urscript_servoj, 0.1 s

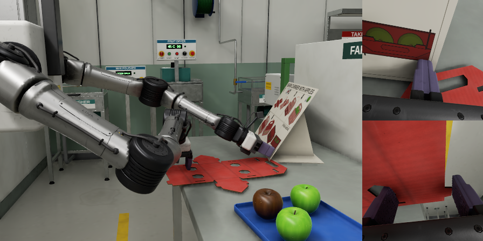R joints 55 17 -74 100 63 -84 -19, 451 38 866, -2 27 -96, -100 -8 0, 85. L joints 76 11 -107 47 21 -21 -97, 804 77 890, 85 -23 -47, -26 -97 1, 0. Torso joints 343. Base. Camera 336 -967 1209, 14 97 -18, 99 -14 -2
servoj([0.9632, 0.2976, -1.2933, 1.7446, 1.0926, -1.4735, -0.3306]) # right
rq_move(24) # right
servoj([1.3233, 0.1851, -1.8649, 0.8154, 0.3590, -0.3590, -1.6941]) # left
rq_move(255) # left
set_torso([0.343])
set_base([0.000, 0.000, 0.0000])

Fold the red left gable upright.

servoj([0.9549, 0.2978, -1.2966, 1.7608, 1.1193, -1.4970, -0.3074]) # right
rq_move(38) # right
servoj([1.3089, 0.1636, -1.8476, 0.7531, 0.3219, -0.3369, -1.6842]) # left
set_base([0.000, 0.000, 0.0001])
